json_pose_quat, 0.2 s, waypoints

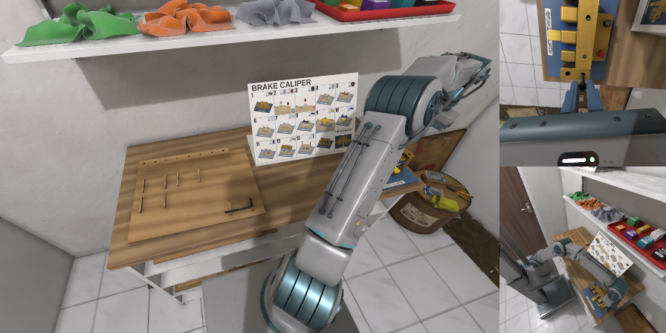R 375 -545 152, 2 1 -100, 98 18 2, 12. Base. Head -15 49. Camera -1 129 611, 64 -17 -75, -26 -96 0
{"arm": {"position": [0.375, -0.545, 0.152], "rotation": [0.005, 0.642, 0.767, 0.009], "gripper": 0.012}, "base": [0.000, 0.000, 0.000], "head": [-0.266, 0.848]}

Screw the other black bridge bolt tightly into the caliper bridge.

{"arm": {"position": [0.375, -0.545, 0.145], "gripper": 0.000}, "head": [-0.263, 0.848]}
